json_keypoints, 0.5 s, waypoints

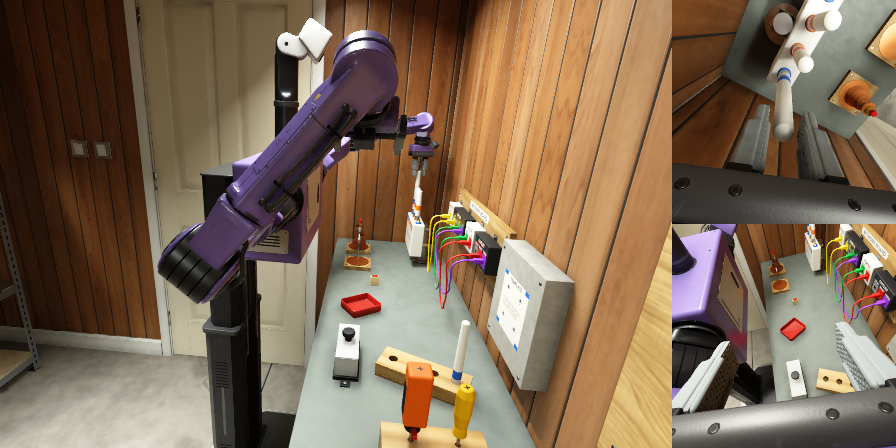R 276 -323 579, 2 87 -49, 100 -2 0, 94. L 481 654 375, 0 0 -100, -94 -35 -1, 29. Base. Camera 295 -997 642, -10 95 -30, 99 11 5
{"right": {"points": [273.7, -427.3, 638.6, 219.0, -321.7, 579.4, 333.0, -324.1, 579.6]}, "left": {"points": [480.1, 653.7, 495.4, 457.7, 645.4, 375.3, 503.5, 662.5, 375.5]}, "base": [0.0, 0.0, 0.000]}

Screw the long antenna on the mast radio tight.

{"right": {"points": [273.6, -426.9, 638.7, 219.0, -321.3, 579.5, 332.9, -323.7, 579.6]}, "left": {"points": [480.4, 654.3, 495.2, 471.2, 651.0, 375.2, 490.0, 657.8, 375.3]}}
